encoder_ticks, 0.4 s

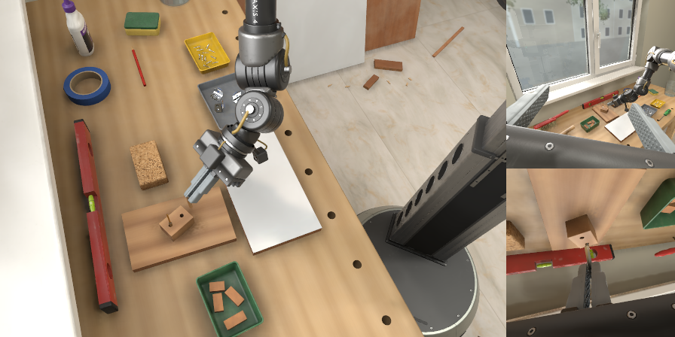R joints 10 89 -79 110 34 -38 97, 371 -636 997, 70 -35 -62, 46 89 2, 5. L joints 110 52 -100 144 0 -11 -93, 381 25 1454, 18 -98 -7, -95 -16 -27, 110. Torso joints 929. Camera 656 -410 1710, -47 -17 -86, -40 92 3
2158,3065,1152,3298,2431,1614,3149,5,3297,2634,910,3683,2048,1920,989,110,929

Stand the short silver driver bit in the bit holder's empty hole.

2153,3013,1149,3218,2475,1644,3113,0,3297,2635,910,3685,2048,1918,988,110,929
